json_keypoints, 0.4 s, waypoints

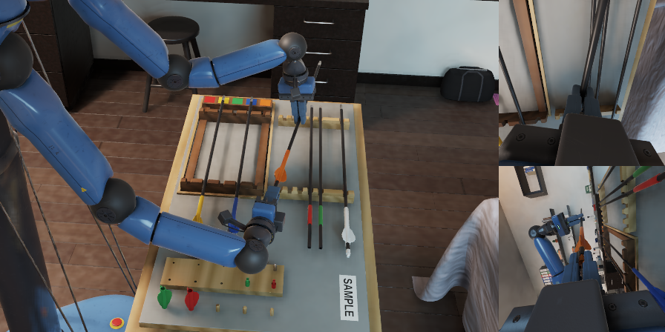R 590 -25 180, 16 99 -1, 0 -1 -100, 9. L 646 323 175, 15 -2 -99, 98 -16 15, 8. Base. Camera 626 -1285 1229, -6 79 -61, 100 9 1
{"right": {"points": [571.1, -143.1, 180.9, 589.8, -24.4, 194.2, 589.9, -24.8, 165.0]}, "left": {"points": [628.0, 325.4, 293.2, 659.5, 321.0, 176.6, 632.2, 325.4, 172.4]}, "base": [0.0, 0.0, 0.000]}

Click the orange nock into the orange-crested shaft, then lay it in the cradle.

{"right": {"points": [572.6, -124.9, 180.2, 592.3, -6.4, 188.9, 592.4, -6.6, 168.9]}, "left": {"points": [628.0, 325.3, 293.3, 655.6, 321.6, 176.1, 636.1, 324.7, 173.1]}, "base": [-0.1, 0.0, 0.000]}
